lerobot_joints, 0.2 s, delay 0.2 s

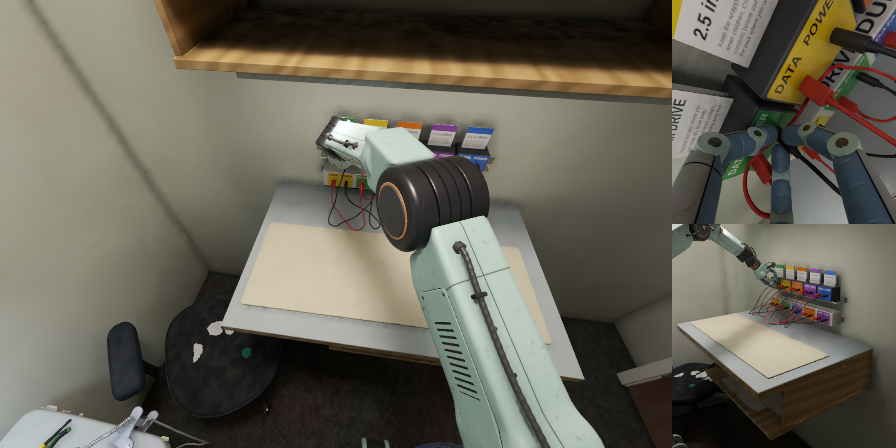R joints -26 54 56 -46 31 -121, 762 288 1027, 71 -3 -70, -70 0 -71, 8, tips 0 -16 145, 10 1 143, -11 2 144. Torso joints 306. Base. Head 8 50. Camera 43 221 1555, 64 9 -76, 14 -99 0
{"j1.pos": -26.5, "j2.pos": 53.9, "j3.pos": 56.4, "j4.pos": -46.2, "j5.pos": 30.9, "j6.pos": -120.5, "grip.pos": 6, "thumb_x.pos": 0.0, "thumb_y.pos": -15.8, "thumb_z.pos": 145.3, "index_x.pos": 9.7, "index_y.pos": 0.8, "index_z.pos": 143.1, "middle_x.pos": -10.9, "middle_y.pos": 2.3, "middle_z.pos": 143.9, "t1.pos": 306.1, "forward.pos": 0.0, "left.pos": 0.0, "turn_left.pos": 0.0, "pan.pos": 8.1, "tilt.pos": 49.9}

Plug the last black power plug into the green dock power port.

{"j1.pos": -26.1, "j2.pos": 56.1, "j3.pos": 51.4, "j4.pos": -41.2, "j5.pos": 33.2, "j6.pos": -126.1, "grip.pos": 9, "thumb_x.pos": 0.0, "thumb_y.pos": -26.2, "thumb_z.pos": 149.1, "index_x.pos": -9.0, "index_y.pos": -2.9, "index_z.pos": 132.1, "middle_x.pos": 8.1, "middle_y.pos": -3.1, "middle_z.pos": 132.3, "t1.pos": 306.3, "forward.pos": 0.1, "left.pos": -0.1, "turn_left.pos": 0.0, "pan.pos": 8.1, "tilt.pos": 49.9}
